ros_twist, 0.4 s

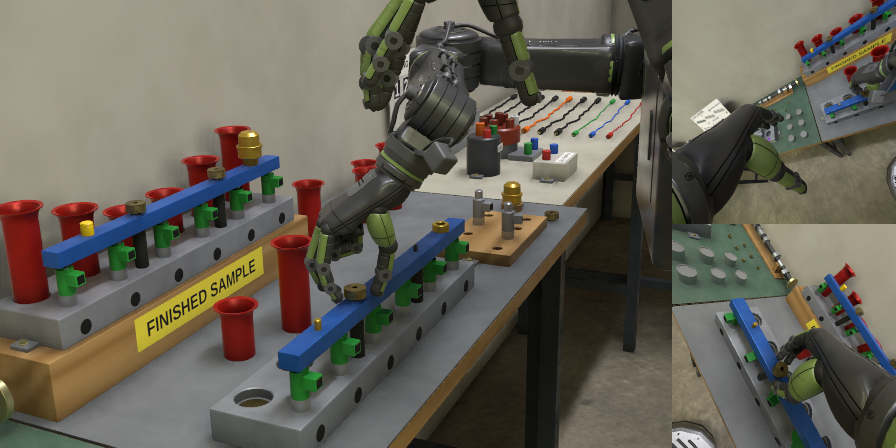R 424 145 127, -1 -1 -100, 95 31 -1, 32, tips 15 23 124, 24 70 125, 6 71 125, -10 40 61, -21 40 55. L 282 382 396, 0 0 -100, -100 0 0, 96, tips 15 12 123, 21 -106 124, 4 -106 125, -13 -107 122, -28 -104 102. Base. Camera 197 1099 519, 24 -92 -30, -97 -24 -4

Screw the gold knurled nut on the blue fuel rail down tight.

right_twist: {linear: {x: 0.000, y: -0.001, z: 0.001}, angular: {x: 0.02, y: 0.01, z: 1.80}}
right_gripper: {position: 0.032}
right_thumb: {thumb_x: 0.000, thumb_y: 0.000, thumb_z: 0.000}
right_index: {index_x: -0.002, index_y: 0.002, index_z: 0.000}
right_middle: {middle_x: 0.000, middle_y: 0.000, middle_z: 0.000}
right_ring: {ring_x: 0.000, ring_y: 0.002, ring_z: 0.006}
right_little: {little_x: 0.000, little_y: 0.000, little_z: 0.003}
left_twist: {linear: {x: 0.000, y: 0.000, z: 0.000}, angular: {x: 0.00, y: 0.00, z: 0.00}}
left_gripper: {position: 0.096}
left_thumb: {thumb_x: 0.000, thumb_y: 0.000, thumb_z: 0.000}
left_index: {index_x: 0.000, index_y: 0.000, index_z: 0.000}
left_middle: {middle_x: 0.000, middle_y: 0.000, middle_z: 0.000}
left_ring: {ring_x: 0.000, ring_y: 0.000, ring_z: 0.000}
left_little: {little_x: 0.000, little_y: 0.000, little_z: 0.000}
cmd_vel: {linear: {x: 0.000, y: 0.000}, angular: {z: 0.000}}
